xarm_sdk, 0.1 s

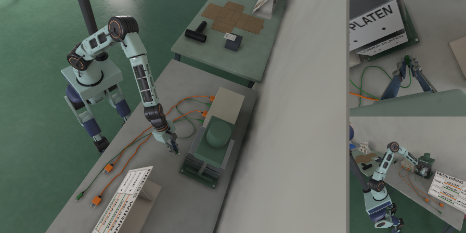R 644 105 87, 42 12 -90, 28 -96 0, 13. Base. Camera 923 -224 1071, -37 40 -84, 66 74 6
arm.set_servo_cartesian([643.7, 105.3, 86.8, -179.9, -25.9, 16.2])
arm.set_gripper_position(78)
base.move(0.0, 0.0, 0.0)

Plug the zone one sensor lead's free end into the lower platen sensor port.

arm.set_servo_cartesian([654.5, 124.3, 87.0, -179.8, -25.9, 22.4])
arm.set_gripper_position(0)
base.move(0.2, 0.1, 0.0)
